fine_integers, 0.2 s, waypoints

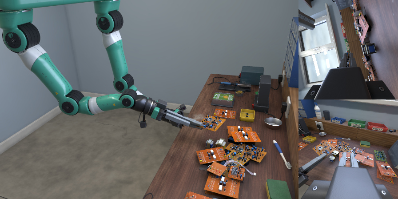R 480 173 185, 72 57 -40, 62 -79 0, 12. L 452 301 98, 100 3 8, 7 20 -98, 7. Base. Camera 1029 -512 700, -67 61 -43, 69 72 -5
47972,17276,18465,-22354,-7738,-14644,1200,45178,30140,9819,-10273,12172,-10696,709,0,0,0

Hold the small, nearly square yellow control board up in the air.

46213,22257,19516,-21287,-8601,-14672,1200,41501,31379,9720,-8186,13778,-11141,0,-5,14,0
